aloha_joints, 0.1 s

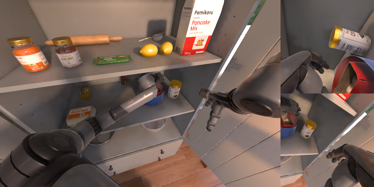R joints 77 66 -50 124 -110 92 -109, 460 -71 239, 0 0 -100, 100 0 0, 96, tips 17 -13 122, 29 106 123, 6 107 125, -18 107 121. L joints 27 34 -24 101 3 -56 4, 710 246 123, 52 39 -76, -82 49 -31, 72, tips 17 -3 124, 28 -91 125, 6 -91 125, -17 -91 121. Torso joints 648. Camera 124 42 551, 66 37 -65, 49 -87 0
[0.465, 0.601, -0.418, 1.754, 0.058, -0.971, 0.076, 0.75, 0.017, -0.003, 0.124, 0.028, -0.091, 0.125, 0.006, -0.091, 0.125, -0.017, -0.091, 0.121, 1.352, 1.159, -0.867, 2.156, -1.924, 1.614, -1.905, 1.00, 0.017, -0.013, 0.122, 0.029, 0.106, 0.123, 0.006, 0.107, 0.125, -0.018, 0.107, 0.121, 0.648]

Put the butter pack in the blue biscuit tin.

[0.463, 0.603, -0.421, 1.755, 0.053, -0.961, 0.073, 0.75, 0.017, -0.002, 0.123, 0.028, -0.090, 0.125, 0.006, -0.091, 0.125, -0.016, -0.091, 0.121, 1.352, 1.160, -0.867, 2.157, -1.924, 1.614, -1.905, 1.00, 0.017, -0.013, 0.122, 0.029, 0.106, 0.124, 0.006, 0.107, 0.125, -0.018, 0.107, 0.121, 0.648]
